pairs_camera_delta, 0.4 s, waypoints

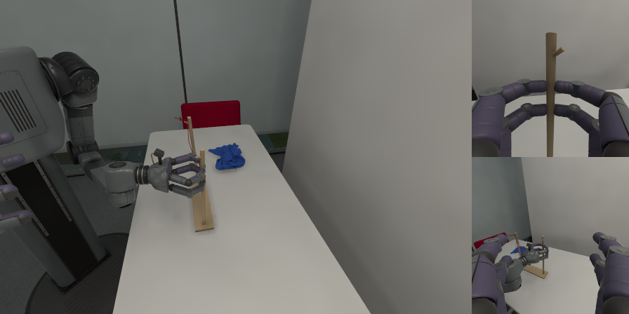R -348 26 335, 76 -29 59, 65 44 -62, 151, tips 22 -87 176, 22 87 176, -22 87 176, -22 -87 176. L -92 54 705, 99 -1 14, 12 60 -80, 7, tips 22 13 154, 22 -13 154, -22 -12 154, -22 14 154. Camera 699, 2 -83 -56

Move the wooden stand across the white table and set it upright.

R: position x=+0 y=+0 z=+0 | L: position x=+0 y=+1 z=+1 grip=+2 thumb thumb_x=+0 thumb_y=+2 thumb_z=+0 index index_x=+0 index_y=-2 index_z=+0 middle middle_x=+0 middle_y=-2 middle_z=+0 ring ring_x=+0 ring_y=+1 ring_z=+0
